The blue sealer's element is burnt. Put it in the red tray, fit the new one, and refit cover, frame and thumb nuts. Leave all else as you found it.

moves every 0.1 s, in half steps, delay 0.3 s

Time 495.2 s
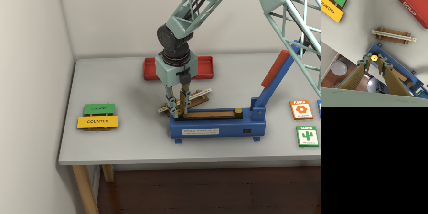C545 R500840582500600500587499550024e550663529

hold
hold
hold
R500500500500522500500
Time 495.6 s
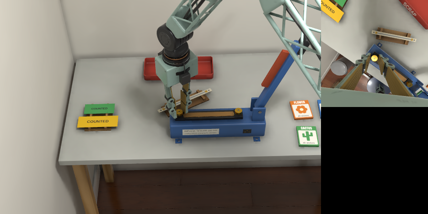C545 R500840583500600500587499550033e550663529

R500498500500554500500
R500500500500574500500
R500500500502580501500
R500500500502580501500
R500498500500578500500
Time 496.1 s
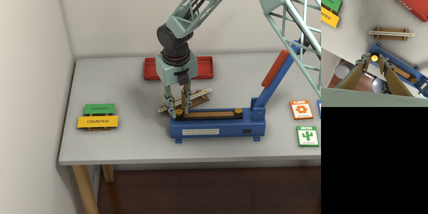C545 R500840583500600500592500538033e550663529

R500500500500578500500
R500502500500580500500
R501500498500580500500
R500500500500578500500
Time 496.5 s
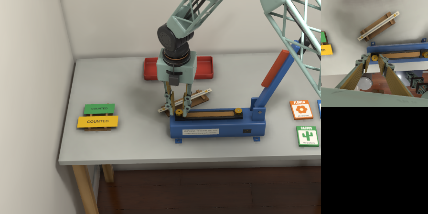C545 R500839583500600501596500471033e551662529

R500500500500578500500
R500500500500580500500
R500500500500580500500
R500500500500578500500
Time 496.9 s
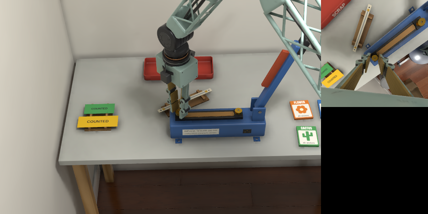C545 R500839583500600500562500421033e550662529

R500500500500578500500
R500500500500580500500
R500500500502580501500
R500500500502578501500
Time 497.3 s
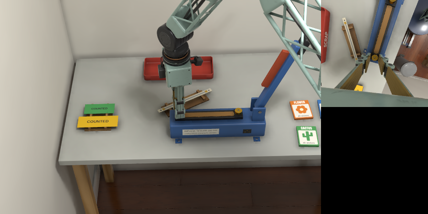C545 R500839583500600500505500400033e550663529

R498500499500578500500
R500500500500580500500
R500500500500580500500
R500500500499578502500
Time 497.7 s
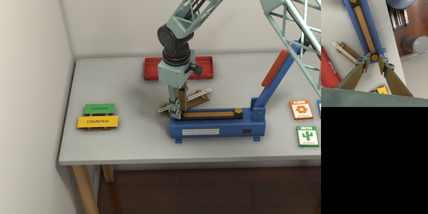C545 R500839583500600501447501415033e551662529

R500500500499578502500
R500500500500580500500
R500500500500580500500
R500500500500578500500
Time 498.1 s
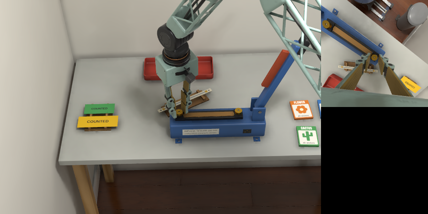C545 R500839582500600500408500461033e551662529

R500500500500578500500
R498500499500578500500
R500500500500580500500
R500500500500580500500
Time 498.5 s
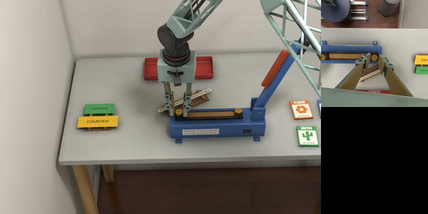C545 R500840583500600500402500522033e551662529

R500500500500578500500
R500500500500578500500
R500500500500580500500
R500500500500580500500
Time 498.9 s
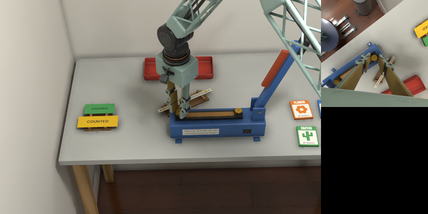C545 R500839582500600500433500574033e550662529

R499500502500578500500
R500500500502578501500
R500500500502580501500
R500500500500578500500
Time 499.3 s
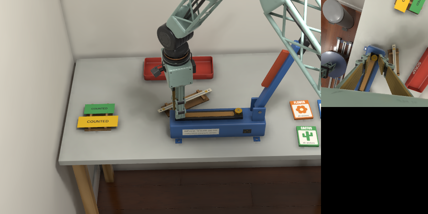C545 R500840582500600500487500599033e550663529

R500500500500550500500
R500500500500518500500
hold
R500500500500500500489
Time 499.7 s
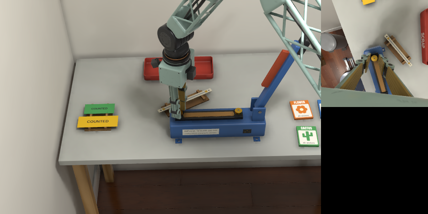C545 R500839583500600500546500589033e551662529

hold
hold
hold
R500500500500498500500
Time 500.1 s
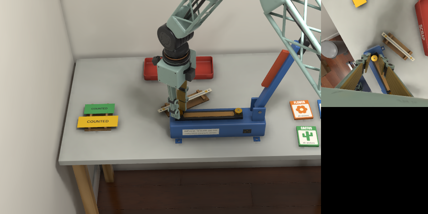C545 R500839582500600500554500584033e551662529

R500500500500472500500
R500500500500440500500
R500500500500424500500
R500500500500420500500
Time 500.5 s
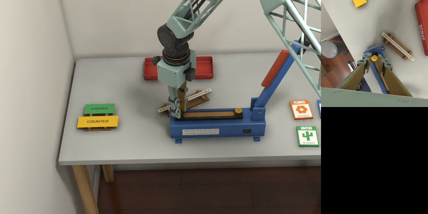C545 R500839582500600500553500585025e551662529

R502500501500420500500
R502500501500420500500
R500500503501422498500
R500500503501422498500
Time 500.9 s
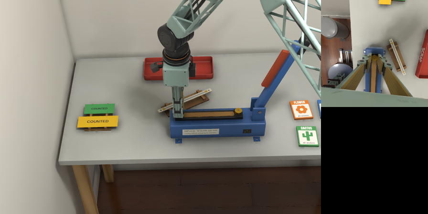C545 R500839582500600500503500600024e551662529

R500500503501420498500
R500500503500420500500
R500500503500420500500
R499500504500420500500
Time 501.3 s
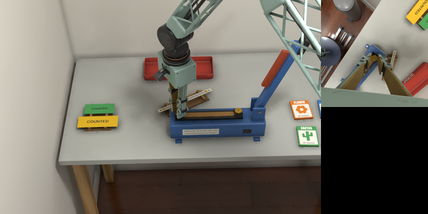C545 R500839582500600500445500584024e550662529

R499500504501422498500
R499500504503422500500
R499500504502420501500
R499500504502420501500
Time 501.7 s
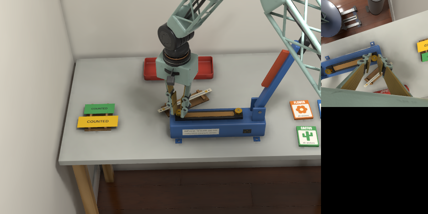C545 R500839582500600499407500536024e551662529

R499500504500422500500
R497500503503420500500
R497500503503420500500
R497500503502422501500
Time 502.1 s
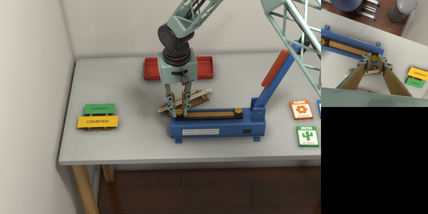C545 R500839582500600499403500477024e551662529

R497500503500422500500
R497500503500420500500
R497500503502420501500
R497500503502420501500
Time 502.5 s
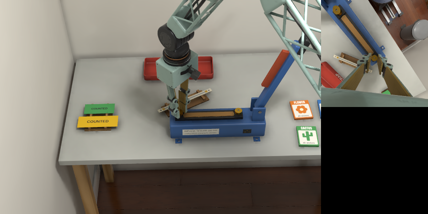C545 R500839582500600500434500425024e551662529

R496500502502420501500
R496500502502420501500
R496500502502422501500
R496500502500422500500
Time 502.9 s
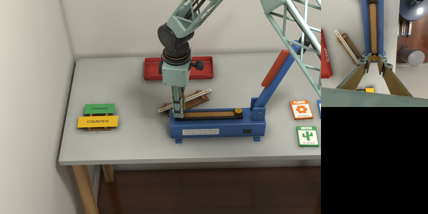C545 R500839582500600500482500402024e551662529

R496500502500420500500
R497500500502420501500
R497500500502422501500
R497500500500422500500
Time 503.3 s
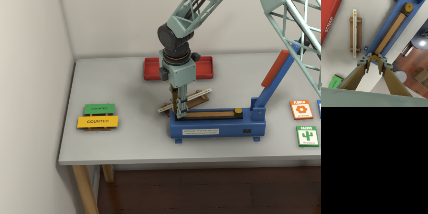C545 R500839582501600500548499412024e551663529

R497500500499420502500
R497500500499420502500
R497500500500420500500
R497500500502420501500
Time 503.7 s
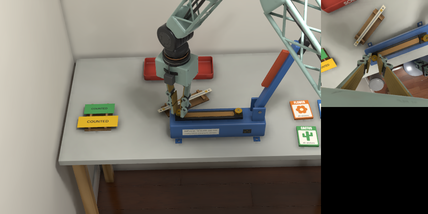C545 R500839582501600500590500456024e550662529

R497500500502420501500
R497500500500426500500
R497500500500456500500
R500500500500486500500
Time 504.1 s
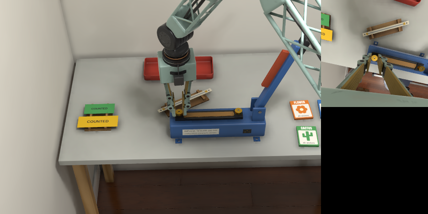C545 R500839582500600500599500516024e551662529

hold
hold
R500500500500500500508
hold
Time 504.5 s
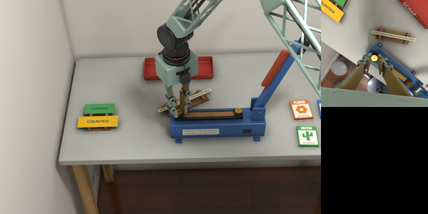C545 R500839582500600500587500550024e550662529

hold
hold
hold
hold
R499500502500520500500
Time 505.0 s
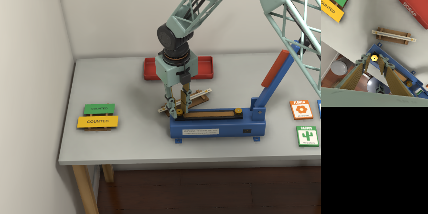C545 R500839582500600500587500550033e551662529

R499500502500552500500
R500500500500572500500
R501500498502578501500
R500500500502580501500
R498500499500580500500
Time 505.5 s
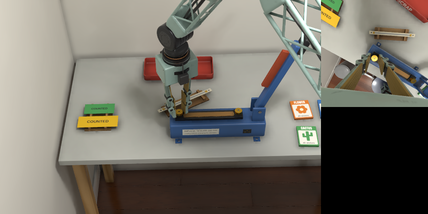C545 R500839583500600500594500533033e550663529

R500500500500580500500
R500500500500578500500
R500500500500578500500
R500502500500580500500
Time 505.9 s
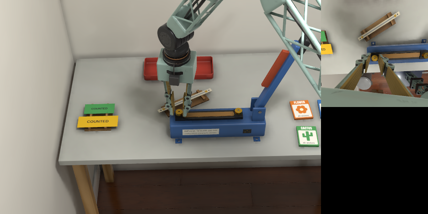C545 R500839583500600500596500472033e551662529

R500500500500580500500
R500498500500578500500
R500500500500578500500
R500500500500580500500
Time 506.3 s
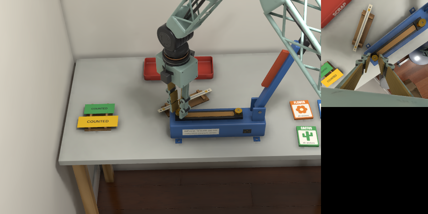C545 R500839582500600500563500422033e550662529

R500500500500580500500
R500500500500578500500
R500500500500578500500
R500500500500580500500
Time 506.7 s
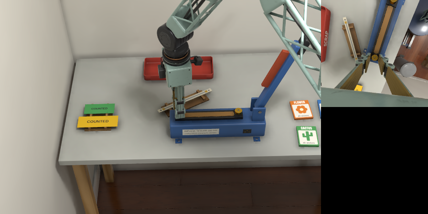C545 R500839582500600500507500400033e550662529

R500500500500580500500
R500500500502578501500
R500500500502578501500
R500500500500580500500
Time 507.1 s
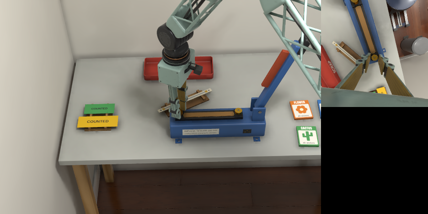C545 R500839582500600500448500415033e550662529

R500500500500580500500
R500500500500578500500
R500500500500578500500
R499502502499580502500
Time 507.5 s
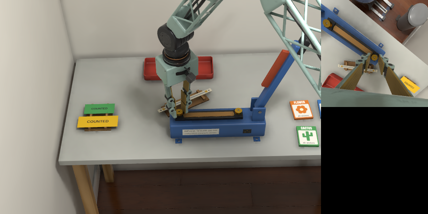C545 R500839582500600501408500460033e551662529

R500500500499580502500
R500498500500578500500
R500500500500578500500
R500500500500578500500
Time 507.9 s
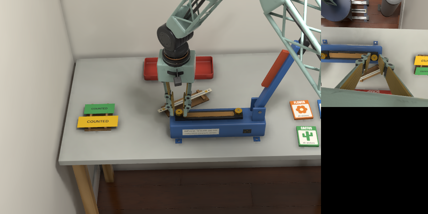C545 R500840583500600500402500520033e551663529

R500500500500580500500
R498500499500580500500
R500500500500578500500
R500500500500578500500
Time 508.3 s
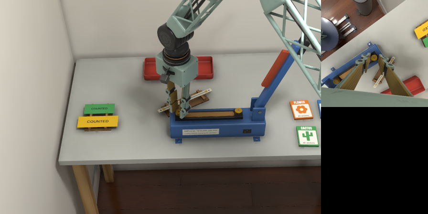C545 R500839583500600500431500573033e551662529

R500500500500580500500
R500500500500580500500
R500500500500578500500
R500500500500578500500
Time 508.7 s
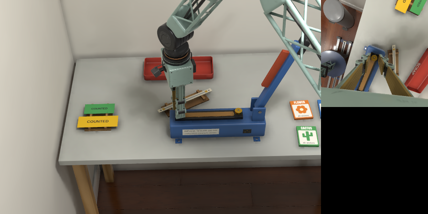C545 R500839582500600500486500599033e551662529

R500500500500554500500
R500500500500522500500
R500500500
R500500500500500500489
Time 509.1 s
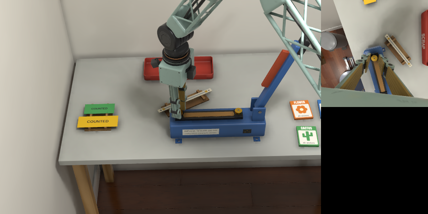C545 R500839583500600500545500589033e551663529

hold
hold
hold
R500500500500498500500
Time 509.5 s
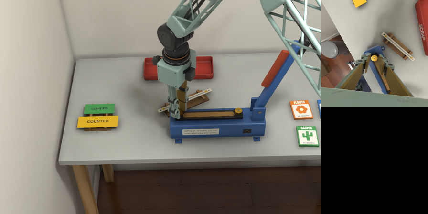C545 R500839582500600500554500584033e551662529

R500500500500474500500
R500500500500442500500
R500500500500424500500
R500500500500422500500
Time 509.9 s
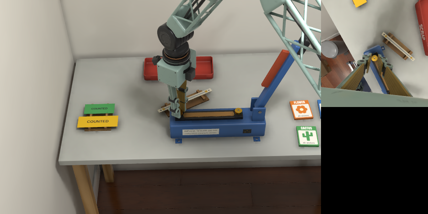C545 R500839582500600500554500584024e551662529

R500500500500422500500
R502500501500420500500
R500500503500420500500
R500500503500422500500
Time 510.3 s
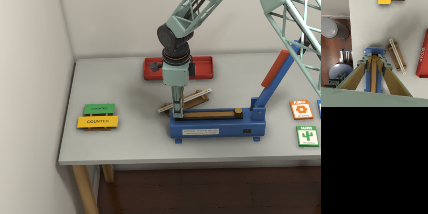C545 R500839582500600500505500600024e551662529

R500500503500422500500
R500500503502420501500
R500500503503420500500
R500500503501420498500
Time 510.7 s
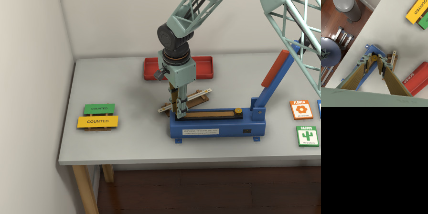C545 R500839582500600500447500584024e551662529

R499500504501420498500
R499500504500422500500
R499500504502422501500
R499500504502420501500
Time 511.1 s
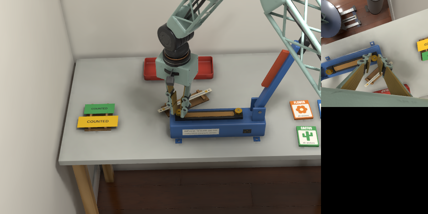C545 R500839582500600500407500538025e551662529

R497500503502420501500
R497500503503422500500
R497500503502422501500
R497500503500420500500
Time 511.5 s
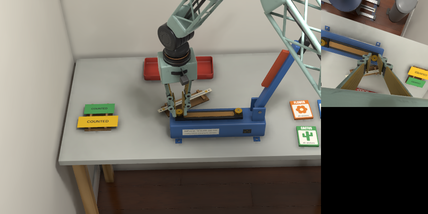C545 R500839582500600499403500478024e551662529

R497500503500420500500
R497500503502420501500
R497500503502422501500
R496500502502422501500
